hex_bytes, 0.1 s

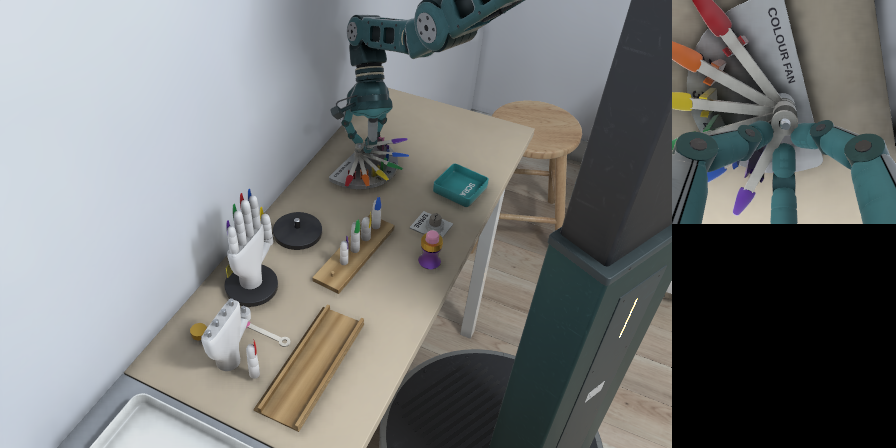R 65 939 1251, -4 100 4, -18 -5 98, 12, tips 0 -19 153, 13 8 152, -8 4 152. Base. Camera 997, 0 69 72, 100 0 0

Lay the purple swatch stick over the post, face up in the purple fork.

800800800800800800FFF8008008008008008007F4805802800800800
